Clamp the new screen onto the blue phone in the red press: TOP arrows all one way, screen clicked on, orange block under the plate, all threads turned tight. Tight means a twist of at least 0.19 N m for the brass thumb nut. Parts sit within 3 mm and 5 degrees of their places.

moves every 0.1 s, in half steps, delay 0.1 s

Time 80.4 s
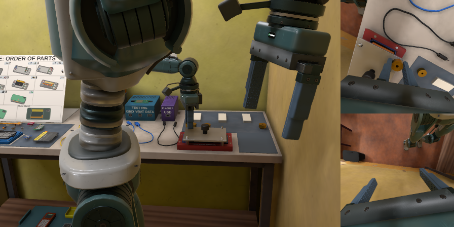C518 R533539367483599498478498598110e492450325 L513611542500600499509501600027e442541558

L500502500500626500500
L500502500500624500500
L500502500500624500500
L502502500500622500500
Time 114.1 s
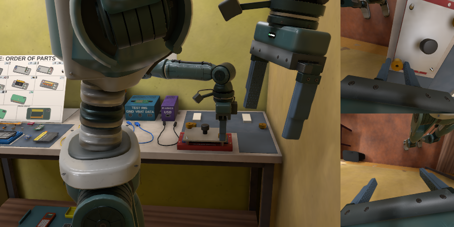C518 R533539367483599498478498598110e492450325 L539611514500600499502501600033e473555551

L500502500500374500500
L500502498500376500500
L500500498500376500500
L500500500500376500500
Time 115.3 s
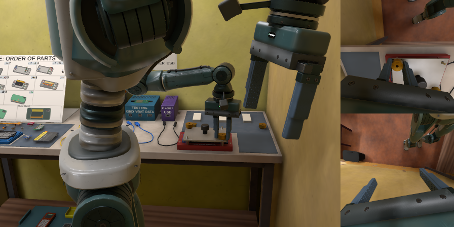C518 R533539367483599498478498598110e492450325 L539611514500600499411501546028e469564541

L500500500500622500500
L500500500500624500500
L500500500500624500500
L500500500500622500500
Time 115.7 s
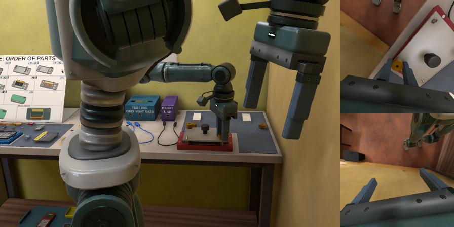C518 R533539367483599498478498598110e492450325 L539611514500600499492501600028e473555551

L500500500500624500500
L500500500500624500500
L500500500500624500500
L500500500500624500500
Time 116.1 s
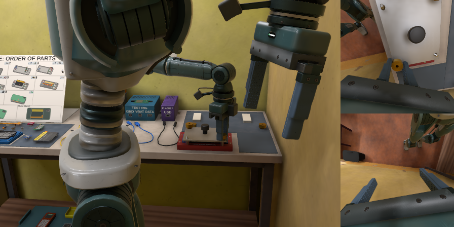C518 R533539367483599498478498598110e492450325 L539611514500600499565501576028e476550555

L500500500500624500500
L500500500500624500500
L500500500500624500500
L500500500500624500500
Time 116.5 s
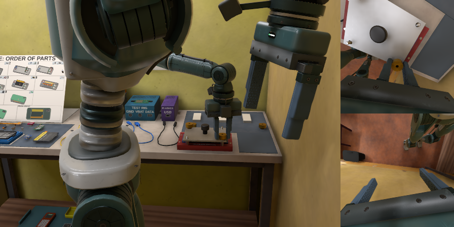C518 R533539367483599498478498598110e492450325 L539611514500600499600500497028e479544558

L500500500500622500500
L500500500500624500500
L500500500500624500500
L500500500500616500500
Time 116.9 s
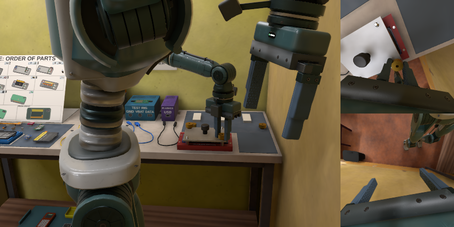C518 R533539367483599498478498598110e492450325 L539611514500600499561499421028e481540560

L500500500500574500500
L500500500500530500500
hold
hold
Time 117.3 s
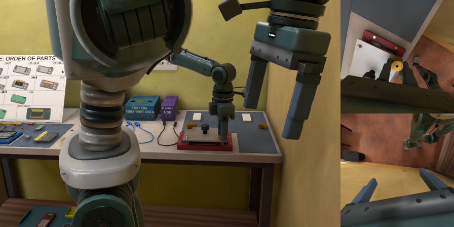C518 R533539367483599498478498598110e492450325 L539611514500600498509498400028e482538561

L500500500500450500510
L500500500500400500506
L500500500500376500500
L500500500500376500500
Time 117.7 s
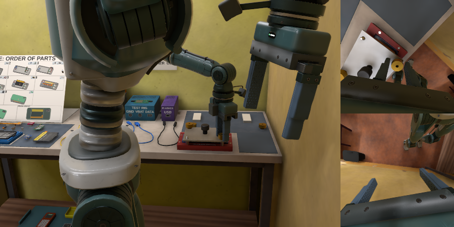C518 R533539367483599498478498598110e492450325 L539611514500600498542499409035e482539560

L500500500500378500500
L500500500500376500500
L500500500500376500500
L500500500500376500500
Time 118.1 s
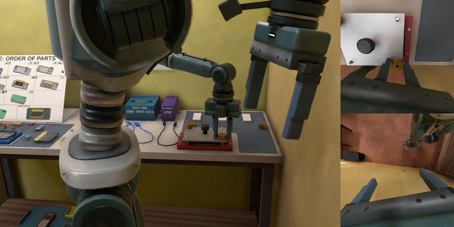C518 R533539367483599498478498598110e492450325 L539611514500600498597500476034e479543558

L500500500500376500500
L500500500500376500500
L500500500500374500500
L500500500500376500500
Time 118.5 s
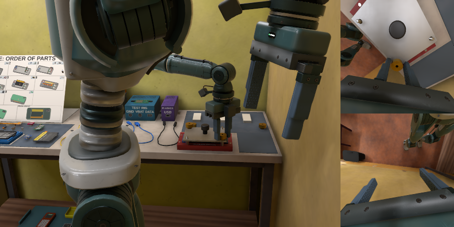C518 R533539367483599498478498598110e492450325 L539611514500600498572501569034e475550555

L500500500500378500500
L500502500500376500500
L500502500500376500500
L500500500500376502500
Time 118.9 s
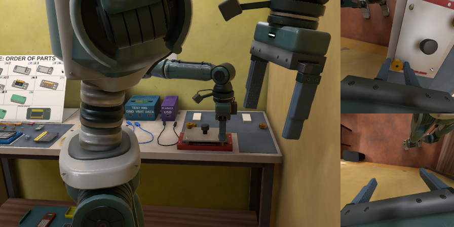C518 R533539367483599498478498598110e492450325 L539611514501600499503501600034e473555551

L500500498500376500500
L500500498500376500500
L500500500500376500500
L500500500500376500500e489534453
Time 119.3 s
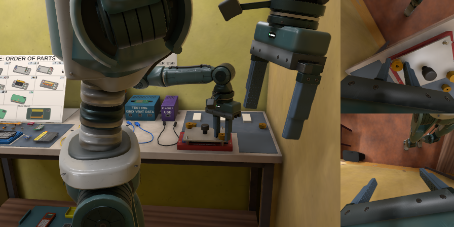C518 R533539367483599498478498598110e492450325 L539611514500600499423501564034e470562543

L500500500500376500500
L500500500500394500488
L500500500500476500500
L500500500502566500500
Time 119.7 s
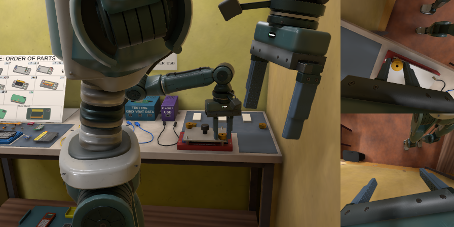C518 R533539367483599498478498598110e492450325 L539611515500600498401500484029e468569533

L500500500502614500500
L500500500500624500493
L500500500500624500504
L500500500500624500500
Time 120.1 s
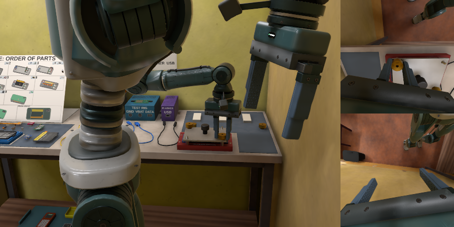C518 R533539367483599498478498598110e492450325 L539611514500600499417501556028e470562543

L500500500500624500500
L500500500500624500500
L500500500500622500500
L500500500500624500500
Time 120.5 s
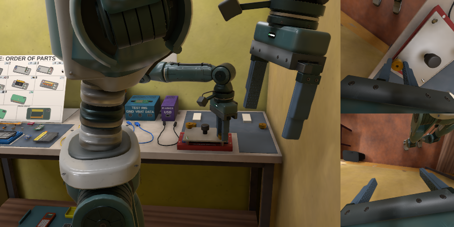C518 R533539367483599498478498598110e492450325 L539611514500600499481501598028e473556549

L500500500500626500500
L500500500500626500500
L500500500500626500500
L500500500500626500500
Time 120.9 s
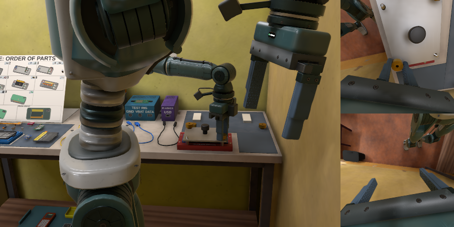C518 R533539367483599498478498598110e492450325 L539611514500600499564501577027e476550554

L500500500500628500500
L500500500500628500500
L500500502500628500500
L500500500500628500500
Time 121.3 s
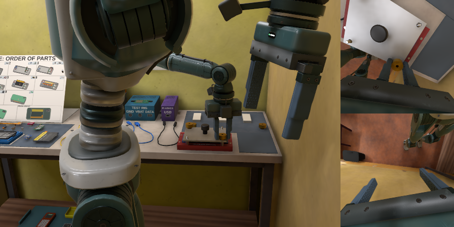C518 R533539367483599498478498598110e492450325 L539611514500600499600500500028e479544558

L500500500500628500500
L500500498500630500500
L500500500500628500500
L500500500500620500500
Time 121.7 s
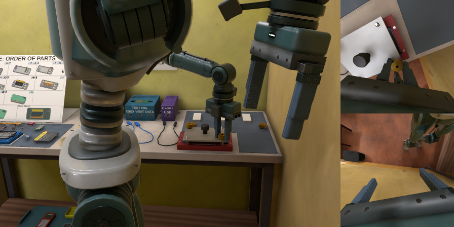C518 R533539367483599498478498598110e492450325 L539611514500600499562499421028e481540560

L500500500500580500490
L500498500500534500500
L500498500500510502504
hold
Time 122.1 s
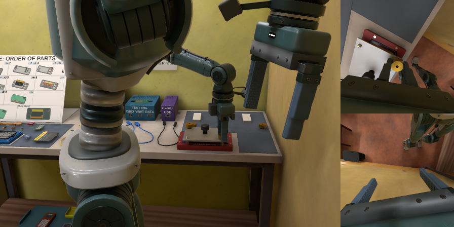C518 R533539367483599498478498598110e492450325 L539611514500600499512498401028e482538561

hold
hold
hold
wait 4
L500496500500532500500
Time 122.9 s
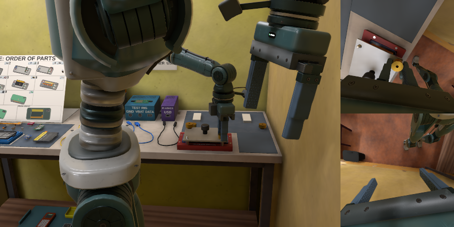C518 R533539367483599498478498598110e492450325 L539611514500600499511499401027e483538561

L500496500500556500500
L500498500500546500500
hold
L498498500500506500500
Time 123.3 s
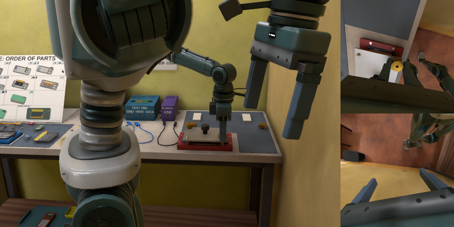C518 R533539367483599498478498598110e492450325 L539611514500600499486499401028e483537561

hold
L498498500500504500510
L498498500500504500508
hold
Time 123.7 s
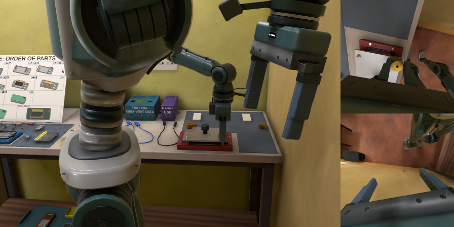C518 R533539367483599498478498598110e492450325 L539611514500600499484499401035e483537561

hold
hold
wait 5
L502488501
L505472505500498500500
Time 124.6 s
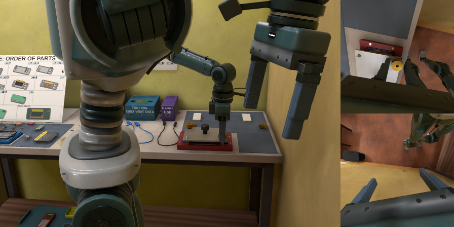C518 R533539367483599498478498598110e492450325 L539611514500600498483499401036e483537561

L519452520500494500500
L533446533500484498500
L543458541499450494500
L540478540498414492504
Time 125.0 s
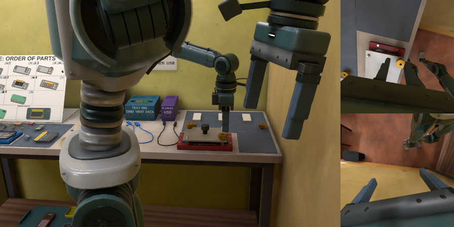C518 R533539367483599498478498598110e492450325 L543602518501600499488499401036e483533563

L540490540498394490500
L542496539495392489500
L543502543493392487500
L546508546491392488500
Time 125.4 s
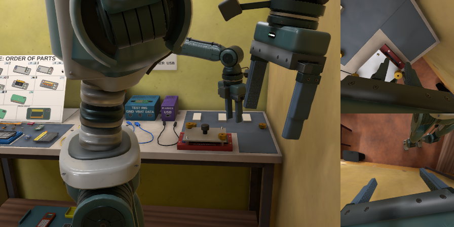C518 R533539367483599498478498598110e492450325 L552599526507600499554495416040e483533563

L549510548489392488500
L549512548485392487500
L548514546483394488500e508514490
L549518548483394488500e511516487
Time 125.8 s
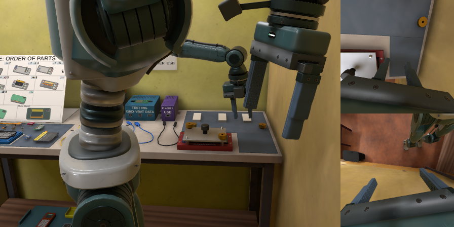C518 R533539367483599498478498598110e492450325 L563602537517599499598483489040e484537561

L549518548480392486500
L546520545478392487500
L545520543476394487500
L542522539474398486500
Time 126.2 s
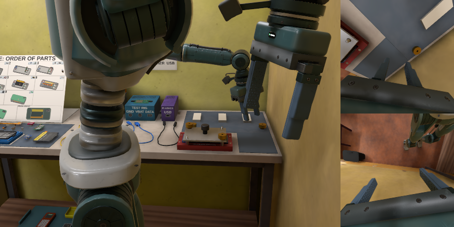C518 R533539367483599498478498598110e492450325 L572605546524597500581480555040e486541558

L538522538472398486500
L535522535470402487500
L532520529475420490500
L526520524482442492500
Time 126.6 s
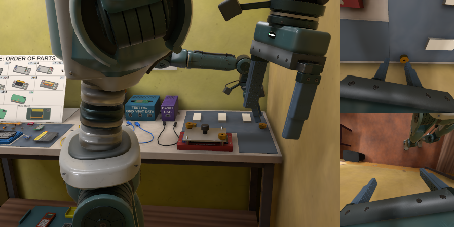C518 R533539367483599498478498598110e492450325 L580610554531595501520492598040e489546553

L521520520490468494500
L514518515
L506510509
L502504501
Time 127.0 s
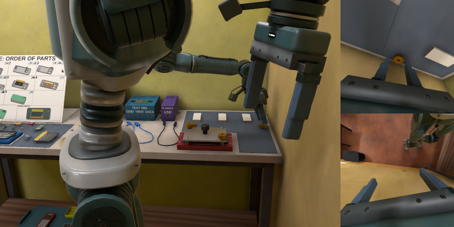C518 R533539367483599498478498598110e492450325 L585614558534594501492501600040e493549549

hold
L500500500500500500500
hold
L500506500500502500500
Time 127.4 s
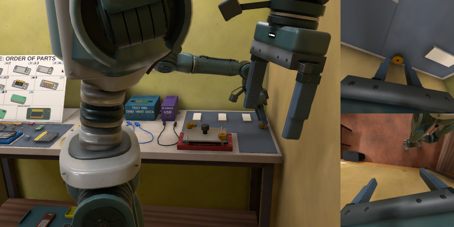C518 R533539367483599498478498598110e492450325 L585615558534594501493501600040e493549549

L500512500
L500520500500502500500
L500522500
L500520500
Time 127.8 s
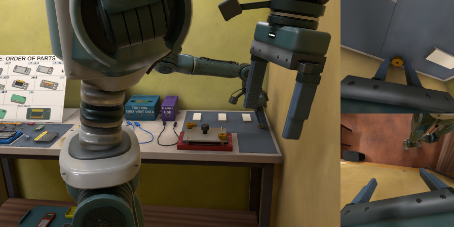C518 R533539367483599498478498598110e492450325 L585618558534594501494501600040e494550547

L500512500
L500506500
hold
hold
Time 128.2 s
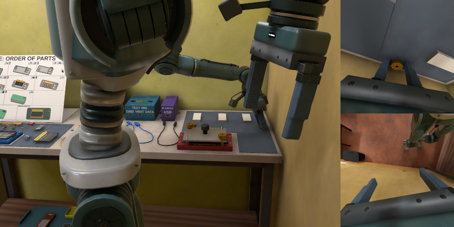C518 R533539367483599498478498598110e492450325 L585620558535594501494501600040e495550547

L500500500500500500484
hold
hold
hold
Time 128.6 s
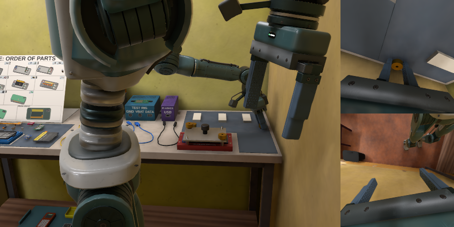C518 R533539367483599498478498598110e492450325 L585620558535594501494501600027e495550547

hold
L500500500500500500496
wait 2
L495486497
L490472494499496502500
L477462489493474506500
L460462481488448511500
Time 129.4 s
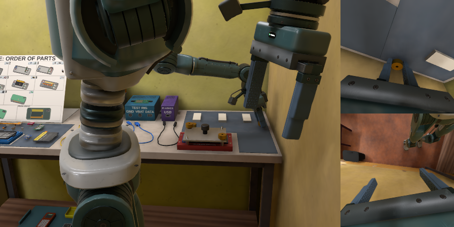C518 R533539367483599498478498598110e492450325 L583615557532595502487503599027e492549549

L446466474485424516500e473500515
L437472470484408518500
L430478465486400520500
L426482464492398518500
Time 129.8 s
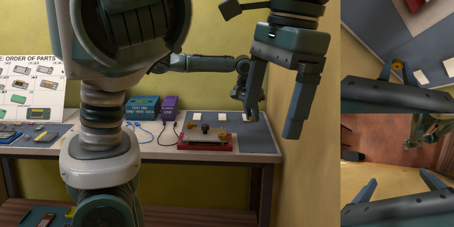C518 R533539367483599498478498598110e492450325 L572610552520598506439507579027e487550551

L423484461495396515500
L425488462501396514500
L428492464505396513500
L432496465509396512500
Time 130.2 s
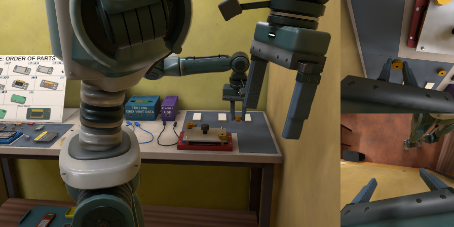C518 R533539367483599498478498598110e492450325 L555606544499599513400498507027e481556547

L439498469515396511500e494530466
L449500475521400509500e502528465
L463500484522412507500e508524465
L475502490520428506500e513508487
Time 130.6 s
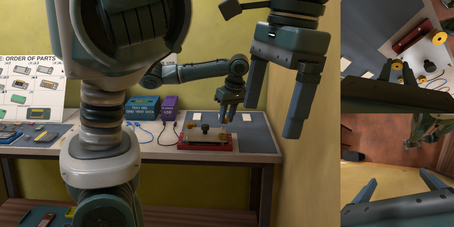C518 R533539367483599498478498598110e492450325 L544606539482597518416495446027e481561542

L486502495515448505500e514490507
L496500499511468502500e512484516
L500500500504486501500
hold
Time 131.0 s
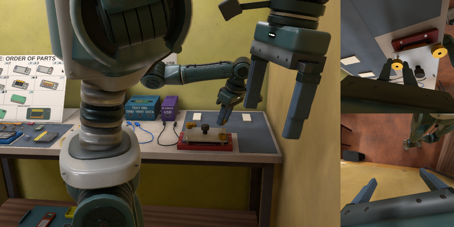C518 R533539367483599498478498598110e492450325 L542606539473594520439499421027e483560542

L500500500
hold
L500500500
L500504500
L500510498
L500510498
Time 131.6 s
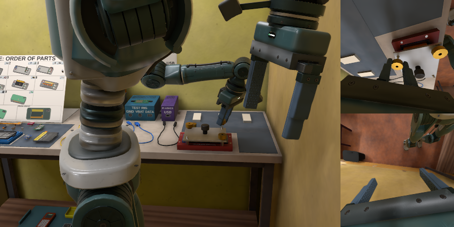C518 R533539367483599498478498598110e492450325 L542607539473594520439499421027e483560541

L500508500
L500506500
L500508500
L500508500
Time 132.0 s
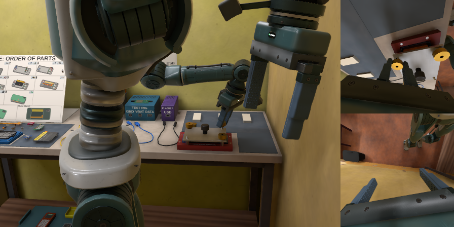C518 R533539367483599498478498598110e492450325 L542609538473594520439499421027e483561541

L500506500500508498500
L500502500500550498500
L502502501500594500500
L502502501500618500500e461464553
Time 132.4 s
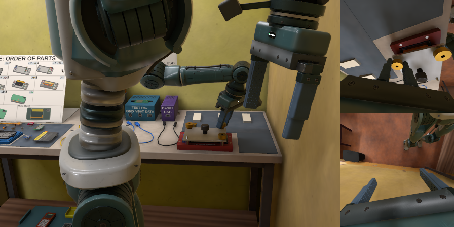C518 R533539367483599498478498598110e492450325 L542610538477594523428499430027e482560542

L502502501500624500500
L502502501500626500500
L502504501500622500500
L502504500500622500500e454432556
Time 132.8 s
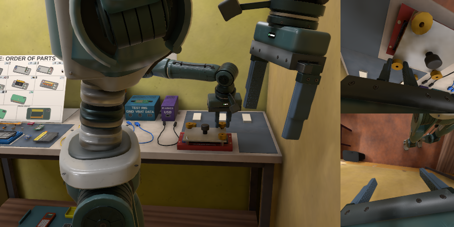C518 R533539367483599498478498598110e492450325 L542610538504594533401500510027e473552553

L502504500500622500500
L502504500500622500500
L501504498500622500500
L501504498500612500500
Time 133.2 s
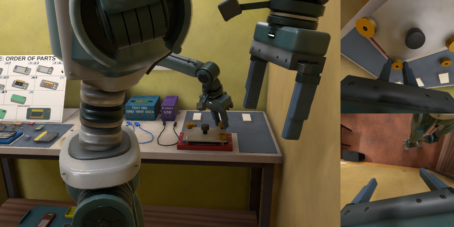C518 R533539367483599498478498598110e492450325 L543610538529594517446501584027e464537564

L501504498500604500500e496448519
L500504498500596500500
L500504498500592500500
L500504498500590502500
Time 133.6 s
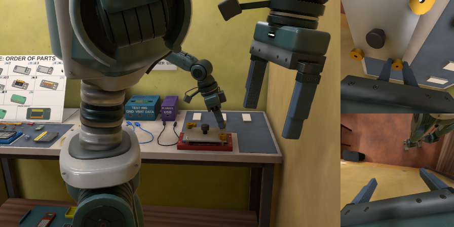C518 R533539367483599498478498598110e492450325 L543610537534594492520501598027e462526568

L500504498500588500500
L500504498500592500500
L500504498502596500500
L500504498502604500500
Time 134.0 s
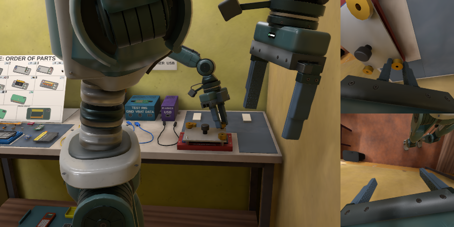C518 R533539367483599498478498598110e492450325 L543610537522594473576501565027e465525569

L498504499500614500500
L498504499502620500500
L498504499502624500500
L498504500500624500500
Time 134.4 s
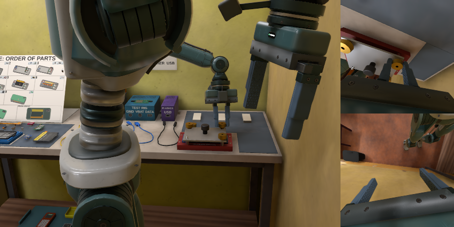C518 R533539367483599498478498598110e492450325 L542610537497594465600500492027e474531566

L498504500500622500500
L498504500500626500500e559506480
L498504500500616500500
L498502500500574500500
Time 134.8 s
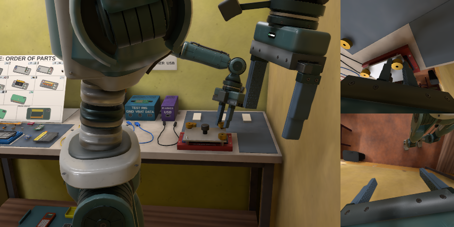C518 R533539367483599498478498598110e492450325 L542610537472594480555499417027e487534561

L500502500500528500500
hold
hold
L500502500501450498510
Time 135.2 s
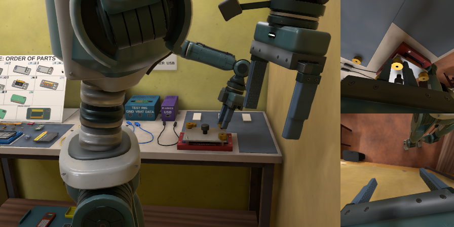C518 R533539367483599498478498598110e492450325 L542610537467594490525499403027e491534560

L502502500502400493506
L502500500504376493500
L502498500507376494500
L502498500507376496500
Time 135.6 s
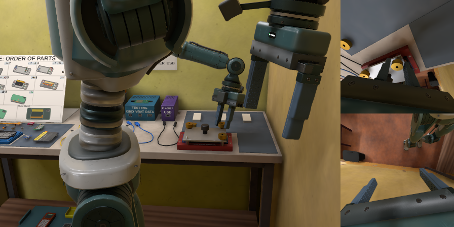C518 R533539367483599498478498598110e492450325 L542610537480595476573499432033e483534563

L502500500508376498500e449478518
L502500501506380501500
L502500500507386502500
L502500500507386502500
